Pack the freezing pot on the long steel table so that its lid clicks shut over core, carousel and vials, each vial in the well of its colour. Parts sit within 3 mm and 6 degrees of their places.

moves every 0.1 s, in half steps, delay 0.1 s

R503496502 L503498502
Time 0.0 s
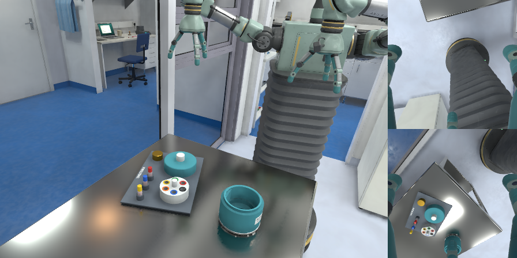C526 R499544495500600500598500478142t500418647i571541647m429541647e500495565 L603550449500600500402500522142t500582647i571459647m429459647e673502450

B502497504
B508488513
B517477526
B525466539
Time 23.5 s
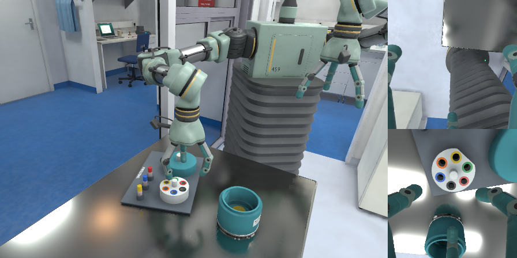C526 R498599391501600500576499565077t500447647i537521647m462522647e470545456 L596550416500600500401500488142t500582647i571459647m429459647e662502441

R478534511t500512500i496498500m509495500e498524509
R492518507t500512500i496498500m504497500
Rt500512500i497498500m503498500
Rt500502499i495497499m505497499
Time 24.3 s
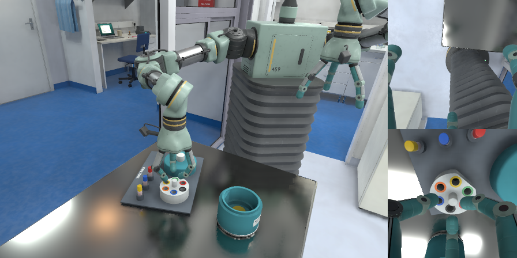C526 R492606394501600500576499565032t500470645i519511644m482511644e467548461 L596550416500600500401500488142t500582647i571459647m429459647e662502441

Ri508504503m492505503
R503498502t500498503i503501504m497502504
R503508502500500503500t500503501i499499501m502499501
R503520502t500504500i496498500
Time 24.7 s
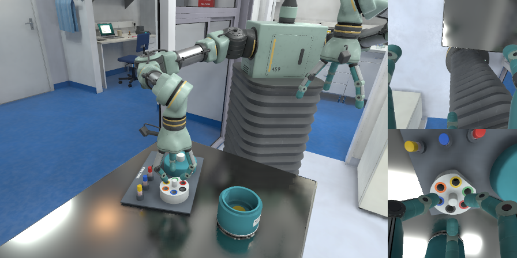C526 R492606394501600500576499565040t500471646i524514646m476514646e467548461 L596550416500600500401500488142t500582647i571459647m429459647e661502440

R503528502t500505500i496498500m504497500
R503530502t500505500i496498500m504498500
R503522502t500505500i496498500m504498500
R503514502t500505500i496498500m504498500
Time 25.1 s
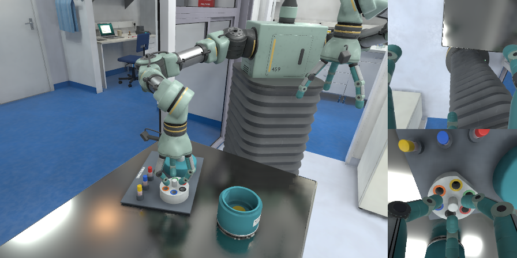C526 R492611394499600500576500565028t500477647i519511646m481511647e468550460 L596550416500600500401500488142t500582647i571459647m429459647e662502441

R502506501t500505500i496498500m504498500
Rt500505500i496498500m504498500
Rt500505500i496498500m504497500
Rt500505500i496497500m504497500
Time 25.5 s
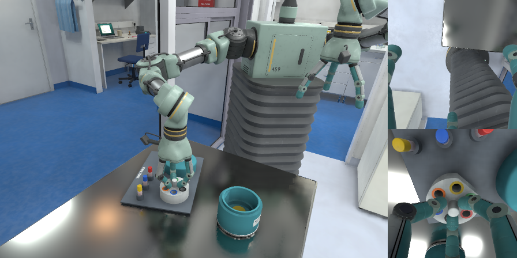C526 R492613394499600500576500565016t500484647i514508647m486508647e468551460 L596550416500600500401500488142t500582647i571459647m429459647e662502441

Rt500505500i499500500m501500500
Rt500502499i497498498m504498498
Rt500506496i490495494m510494494
R502496504t500511494i484491491m516491491
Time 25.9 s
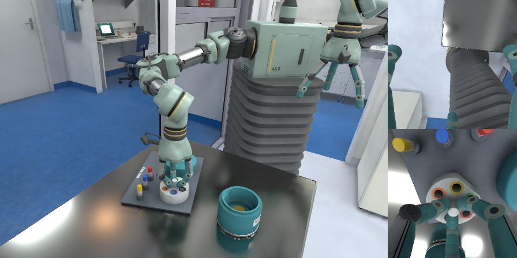C526 R492613394499600500576500565013t500487647i513508647m487507647e468551460 L596550416500600500401500488142t500582647i571459647m429459647e661502440

R502488504t500512493i483491490m517490490
R502476504
R503462502m516491490
R502456501
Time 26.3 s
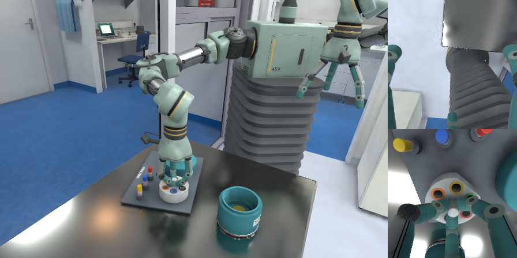C526 R492612394499600500576500565010t500488646i512507646m488506646e468551460 L596550416500600500401500488142t500582647i571459647m429459647e661502440

R502462501
R502476501
R502488504
hold
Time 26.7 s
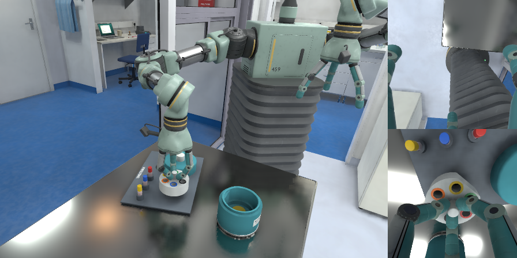C526 R492606394499600500576500565010t500488646i512507646m488506646e468548460 L596550416500600500401500488142t500582647i571459647m429459647e662502441

hold
hold
R504470501
R508444499500498500500
R512436497500484500500
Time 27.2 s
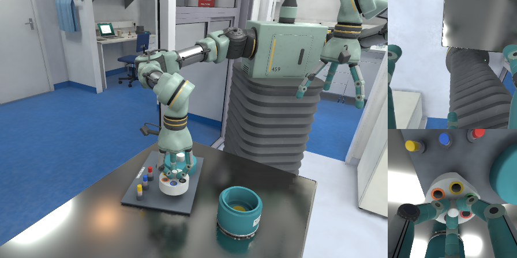C526 R492604394500600500576500565010t500488646i512507646m488506646e468546460 L596550416500600500401500488142t500582647i571459647m429459647e662502441

R517446498500470500500
R522458495500458500500
R526462493500454500500
R530466488500454500500
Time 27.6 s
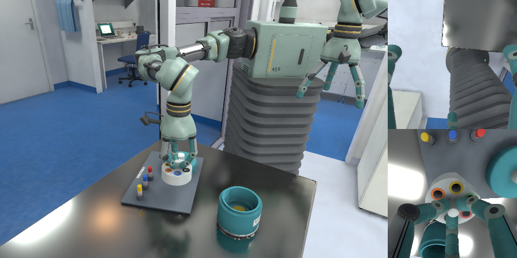C526 R494595393499600500567500575010t500488646i512507646m488506646e468543458 L596550416500600500401500488142t500582647i571459647m429459647e662502441

R534470486500454500500
R538474484500454500500
R540478486500454500500
R542482485500454500500t500511495m517492490
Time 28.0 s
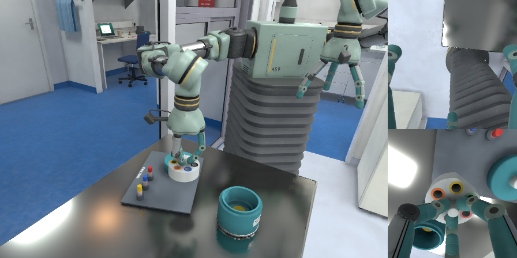C526 R499591390500600500543500590010t500488646i512507646m488506646e471539454 L596550416500600500401500488142t500582647i571459647m429459647e661502440

R542486485500454500500
R542488485500454500500
R541492484500454500500
R544492484500454500500
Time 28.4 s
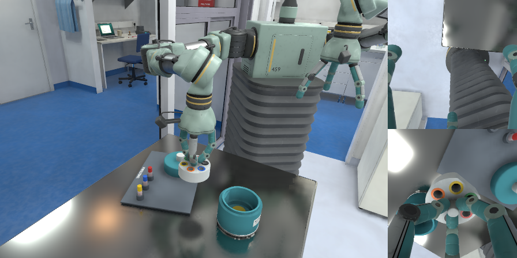C526 R506588387499600501517500599010t500488646i512507646m489506646e475537449 L596550416500600500401500488142t500582647i571459647m429459647e661502441

R544494484500454500500
R544494484500454500500
R542496485500454500500
R542496485501454498500
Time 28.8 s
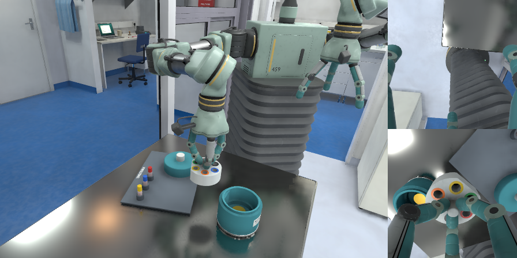C526 R514588383499600501489499599010t500488646i512507646m489506646e480536445 L596550416500600500401500488142t500582647i571459647m429459647e661502440

R542498485501454498500
R542498482500454500500
R544500484500454500500
R542500485500454500500
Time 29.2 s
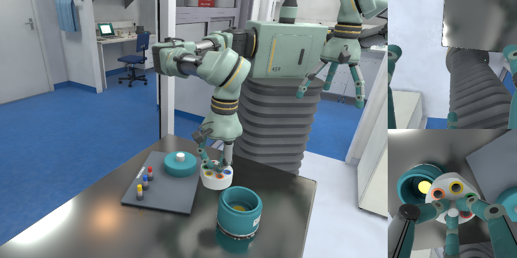C526 R521588380500600501462499592010t500488646i512507646m489506646e485534440 L596550416500600500401500488142t500582647i571459647m429459647e661502441

R540500486500454500500
R537502486500454500500
R534502489500454500500
R533504491500454500500
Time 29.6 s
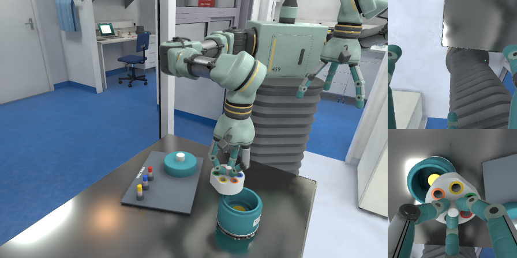C526 R528589377499600502435498576010t500488646i512507646m489506646e492533435 L596550416500600500401500488142t500582647i571459647m429459647e661502441

R530506491500454500500
R527506491500454500500
R525508492500456500500
R523514493499464502500
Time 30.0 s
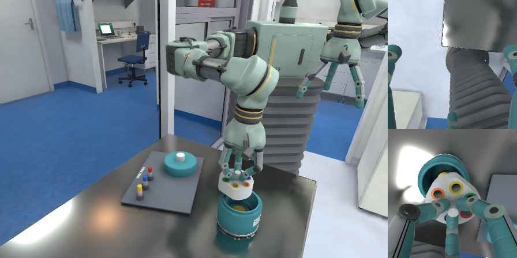C526 R533590374499600502417498555010t500488646i512507646m489506646e496533433 L596550416500600500401500488142t500582647i571459647m429459647e661502441

R522520495499474502500t500511494i483493491
R515518497500486500500
R508510499
hold
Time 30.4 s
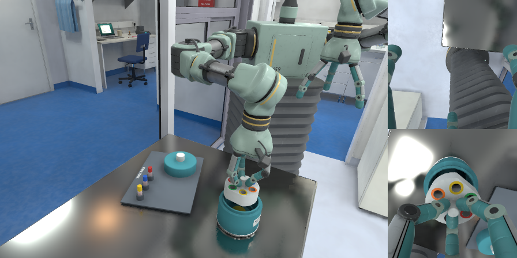C526 R536594373498600501409498542010t500488646i512507646m489507646e498534432 L596550416500600500401500488142t500582647i571459647m429459647e661502441

R502498504
hold
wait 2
R503496502500514500500
R503496502499528502500
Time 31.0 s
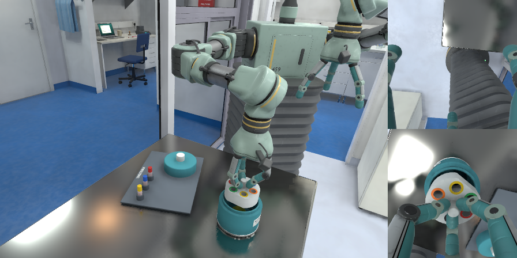C526 R536594373498600501409498542010t500488646i512507646m489507646e498534432 L596550416500600500401500488142t500582647i571459647m429459647e661502440

R503496502497540500500
R500496503497542500500e504516498
R500496503498544499500
R500498503500544500500
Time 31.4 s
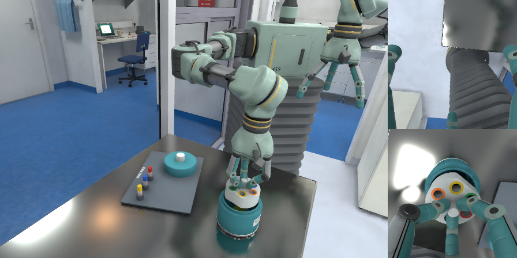C526 R536594373499600501421498561010t500488646i512507646m489507646e498536432 L596550416500600500401500488142t500582647i571459647m429459647e661502441

R502496501500544500500
R504494501500542500500
R503496502499542502500
R503496502499540502500
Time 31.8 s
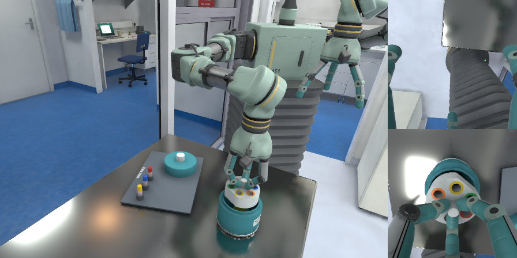C526 R536594372499600501439499580010t500488646i512507646m489507646e499537432 L596550416500600500401500488142t500582647i571459647m429459647e661502441

R502498504499530502500
R502498504500518500500
hold
hold
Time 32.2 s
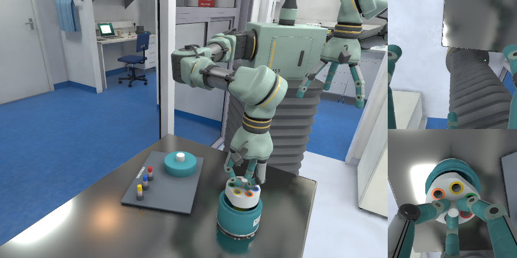C526 R536594373499600501454499589010t500488646i512507646m489507646e499538432 L596550416500600500401500488142t500582647i571459647m429459647e661502441

hold
R502496501500486500500
R500496503500472500500
R502496504500462500500
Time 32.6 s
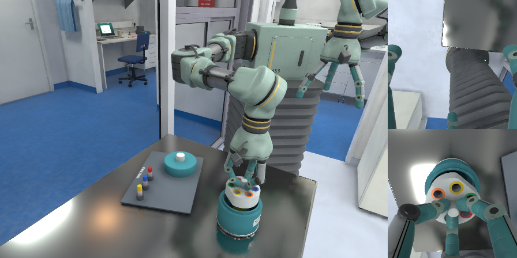C526 R536594372499600501451498587010t500488646i512507646m489507646e499538432 L596550416500600500401500488142t500582647i571459647m429459647e661502441

R502496504500458500500
R502496504500458500500
R500496503500458500500
R502496504500458500500
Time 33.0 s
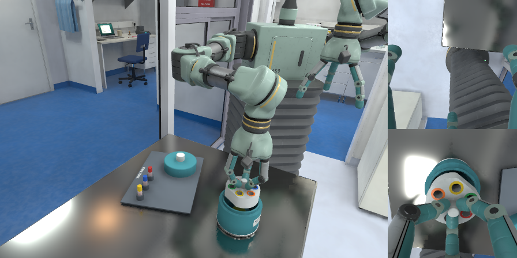C526 R536594373499600501429498570010t500488646i512507646m489507646e499536432 L596550416500600500401500488142t500582647i571459647m429459647e661502441

R502496504500458500500
R502496504500458500500
R502496504500458500500
R502496504500458500500
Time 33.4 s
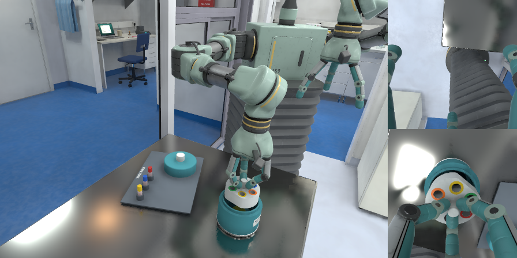C526 R536594373498600501415498553010t500488646i512507646m489507646e498535432 L596550416500600500401500488142t500582647i571459647m429459647e661502441

R502496504500458500500
R500496503500458500500
R500496503500460500500
R502498504500470500500
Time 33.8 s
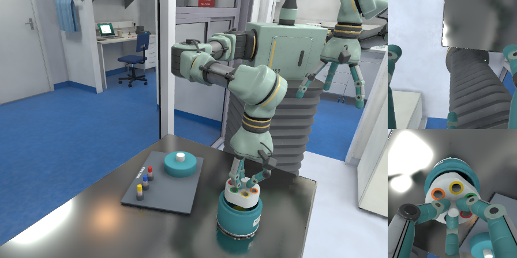C526 R536594373498600501404498526010t500488646i512507646m489507646e498533432 L596550416500600500401500488142t500582647i571459647m429459647e661502441

hold
R503496502500494500500
R503496502500498500500
hold
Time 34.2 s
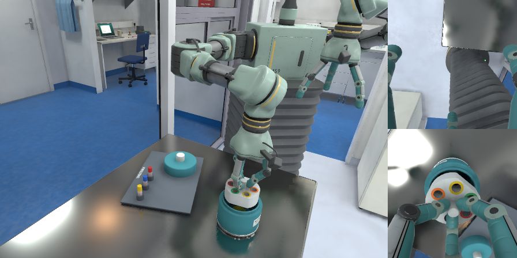C526 R536594373498600501402498519010t500488646i512507646m489507646e498533432 L596550416500600500401500488142t500582647i571459647m429459647e661502441

hold
R502502504499498502500
R502506504
R502510504
R500512503m518493490
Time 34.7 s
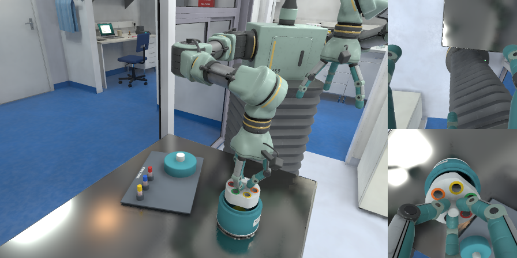C526 R536595373498600500402498518010t500488646i512507646m489507646e498534432 L596550416500600500401500488142t500582647i571459647m429459647e661502441

R503514502
R503518502
R503524502
R500532503
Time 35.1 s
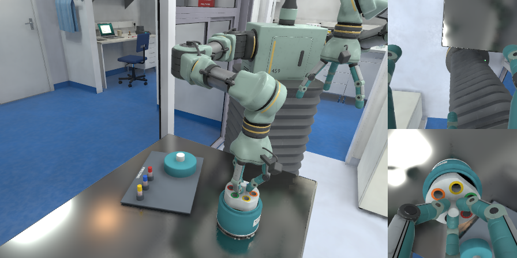C526 R536598373498600500402498518010t500488646i512507646m489507646e498535432 L596550416500600500401500488142t500582647i571459647m429459647e661502441

R499538504
R496542505m515493492
R496548505t500512494i484491491m515491492
R496552505
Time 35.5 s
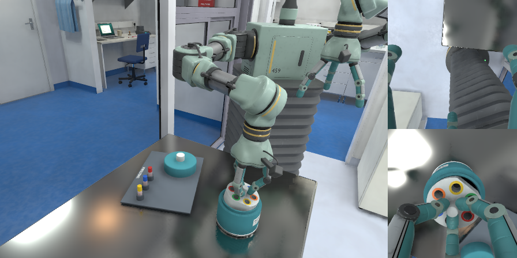C526 R537600373498600498402498518010t500487646i512506645m490506644e499537431 L596550417500600500401500488142t500582647i571459647m429459647e661502441

hold
hold
hold
R496536505
R496520505
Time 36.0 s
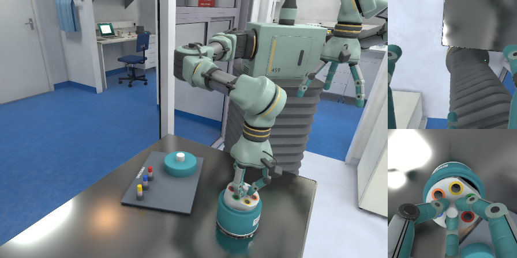C526 R537600373498600498402498519010t500487646i512506644m490506643e500537431 L596550417500600500401500488142t500582647i571459647m429459647e661502441

R496508505
R496498505
R496492505
R496484505
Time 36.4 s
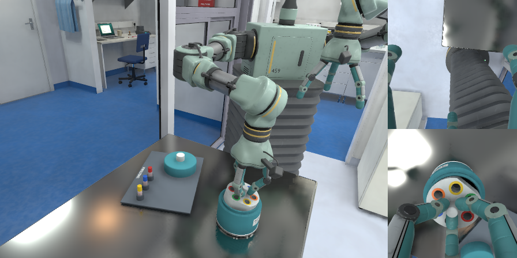C526 R537600372498600500402498518010t500487646i512506645m489505645e499536431 L596550416500600500401500488142t500582647i571459647m429459647e661502441

R498478506
R499470507
R501468506
R502470504
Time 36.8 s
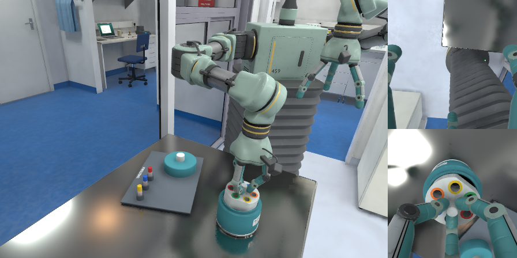C526 R536597373498600500402498518010t500486646i513506646m489505646e498534432 L596550416500600500401500488142t500582647i571459647m429459647e661502441

R503480502
hold
hold
hold
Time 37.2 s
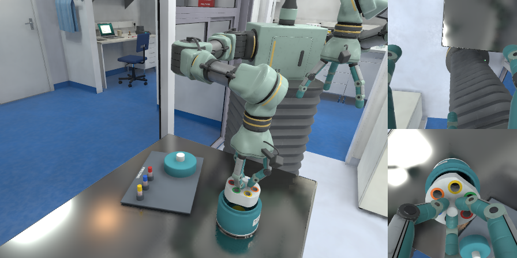C526 R536593373498600500402498518010t500487646i513506646m489505646e498532432 L596550416500600500401500488142t500582647i571459647m429459647e661502441

R502496504500516500500
R502496504498532499500
R502498504498544499500m516491490
R500498503498548499500
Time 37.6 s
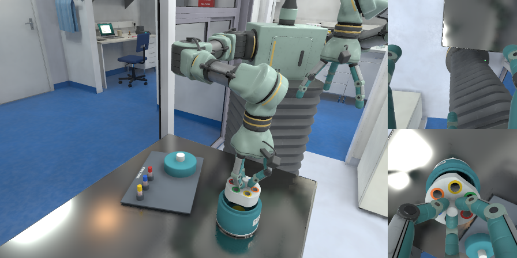C526 R536593373498600500405498532010t500486646i513506646m489505646e498533432 L596550416500600500401500488142t500582647i571459647m429459647e661502441

R500498503498548499500
R500498503498548499500
R502498504498548499500
R502498504498548499500
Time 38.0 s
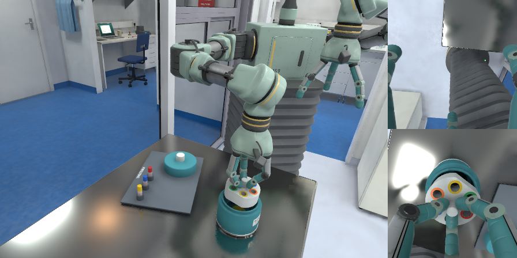C526 R536594373499600500417499555010t500486646i513506646m489505646e498534432 L596550416500600500401500488142t500582647i571459647m429459647e661502441

R502498504498548499500
R502498504497548500500
R502498504497548500500
R502498504497548500500
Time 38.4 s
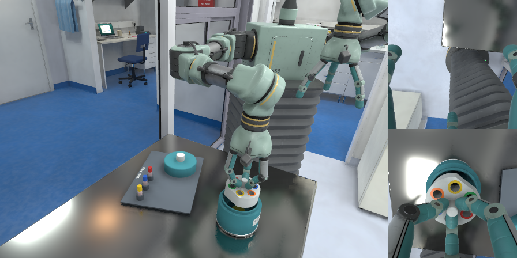C526 R536594373499600499436501577010t500486646i513506646m489505646e497535432 L596550416500600500401500488142t500582647i571459647m429459647e661502441

R500498503498546499500
R500496503498546499500
R500496503497548500500
R502498504497548500500
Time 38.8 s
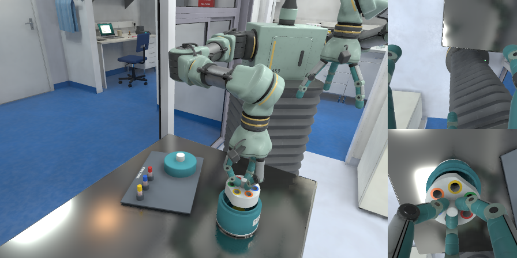C526 R536594373500600498460502592010t500486646i513506646m489505646e497537433 L596550416500600500401500488142t500582647i571459647m429459647e661502441

R502498504497548500500e508520496
R502498504497548500500
R502498504497548500500
R503498502497548500500
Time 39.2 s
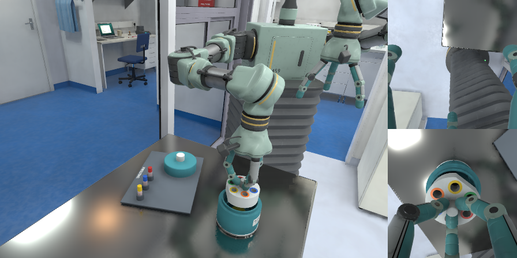C526 R536594373498600496492503600010t500486646i513506646m489505646e496540433 L596550416500600500401500488142t500582647i571459647m429459647e661502441

R503498502497546500500
R503496502499546502500
R502496504499548502500t500512494m517491489
R502498504499546502500
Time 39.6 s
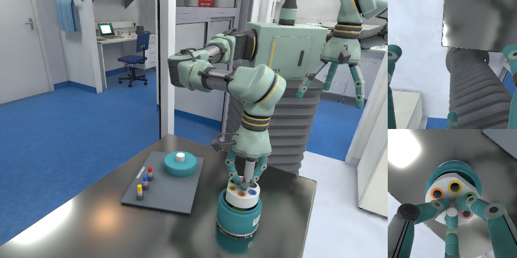C526 R536594373497600496517504598010t500486646i513506646m489505646e497541433 L596550416500600500401500488142t500582647i571459647m429459647e661502441

R502498504499534502500
R503498502499518502500
R503496502499508502500
hold
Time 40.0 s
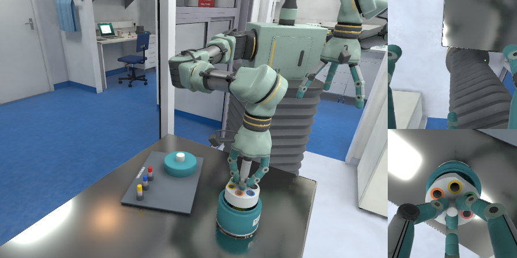C526 R536594373496600496535505594010t500486647i513506646m489505645e497541433 L596550416500600500401500488142t500582647i571459647m429459647e661502441

R500496503
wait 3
R502502504
R503506505499502502500
R503512505
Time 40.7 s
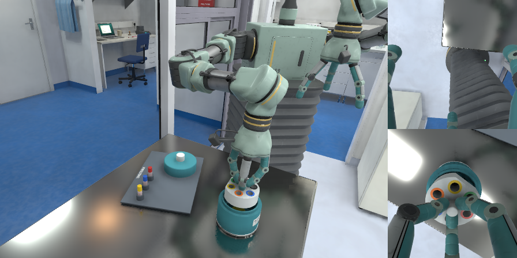C526 R536595373495600496536506593010t500486647i513506646m489505645e497542433 L596550416500600500401500488142t500582647i571459647m429459647e661502441

R502512504
R502514504
R503516502
R503524502
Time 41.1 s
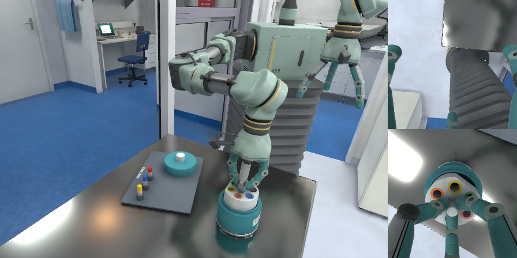C526 R536597373495600495537506593010t500486647i513506646m489505645e497543433 L596550416500600500401500488142t500582647i571459647m429459647e661502441

R502532504
R499538504
R496542505t500512494i486493493m518490488
R496548505t500513493i485493493m516492491
